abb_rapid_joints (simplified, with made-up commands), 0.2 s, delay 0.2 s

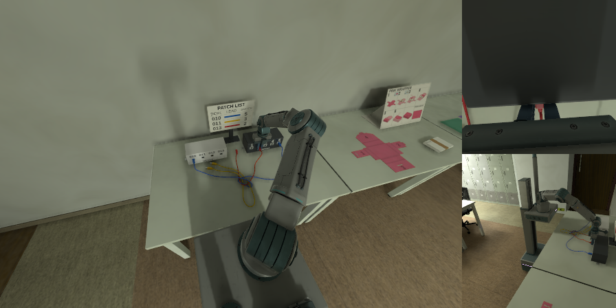R joints 46 68 38 74 -45 52 3, 626 -261 51, 1 2 -100, -3 -100 -2, 12. Torso joints 554. Base. Camera -2 128 812, 63 -19 -76, -29 -96 0
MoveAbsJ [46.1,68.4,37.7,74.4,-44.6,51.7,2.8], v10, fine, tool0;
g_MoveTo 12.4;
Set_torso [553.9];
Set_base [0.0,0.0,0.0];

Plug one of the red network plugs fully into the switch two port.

MoveAbsJ [46.4,67.9,37.5,75.5,-45.0,50.3,3.4], v30, fine, tool0;
g_MoveTo 27.4;
Set_base [0.1,0.0,0.0];
